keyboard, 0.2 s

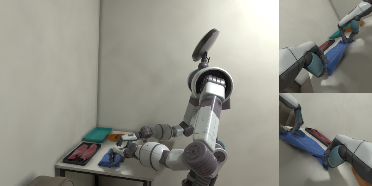R -114 680 1440, -44 90 -2, -90 -44 -6, 0, tips 20 49 152, 27 65 155, 6 64 154. L -129 676 1239, -31 91 26, 71 41 -57, 15, tips 21 -41 153, 30 -76 155, 6 -76 154. Base. Camera 704, 1 14 99, 100 -6 0

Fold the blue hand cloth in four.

L> d8 s1
